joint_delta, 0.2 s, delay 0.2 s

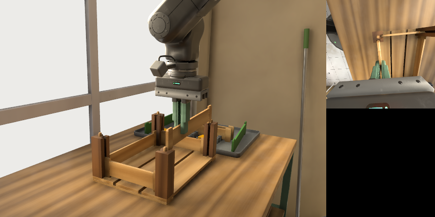R joints -37 35 97 -3 48 -89, 460 207 148, 3 -3 -100, 78 62 0, 5. Torso joints 484. Base. Camera -106 479 331, 91 -36 -22, -37 -93 2

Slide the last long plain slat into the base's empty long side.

R508509497527493474495 B500500500
